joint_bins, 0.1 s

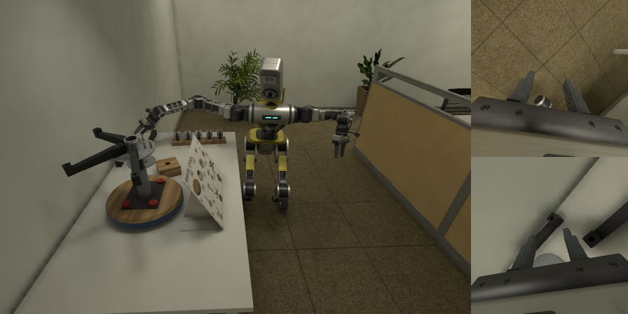R joints 77 117 -80 75 61 -57 -88, 156 -853 130, 9 -73 -68, -82 34 -47, 48. L joints 106 102 -90 132 89 -89 -108, 320 389 101, 29 0 -96, 63 -75 19, 52. Torso joints 169. Base. Camera 1638 -158 839, -86 -4 -51, -5 100 1

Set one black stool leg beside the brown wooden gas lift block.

123 129 128 129 129 132 106 110 128 128 128 128 128 128 128 120 128 128 128 128
